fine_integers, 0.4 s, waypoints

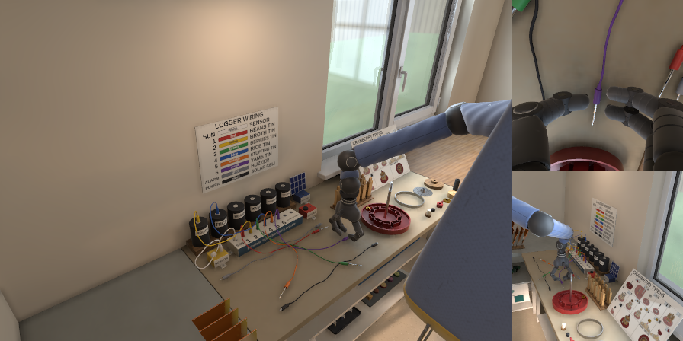R 673 -248 25, 1 -7 -100, 100 9 0, 23, tips 0 -23 158, 15 22 160, -15 22 160. Base. Camera -91 650 937, 76 -45 -46, -52 -85 -3
67260,-24780,2528,20874,22763,-758,2265,0,-2321,15835,1517,2193,16002,-1517,2195,15966,0,0,0

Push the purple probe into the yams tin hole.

67198,-24218,134,20873,22761,-699,1849,0,-2021,15835,1517,1793,16002,-1517,1795,15966,1,0,0
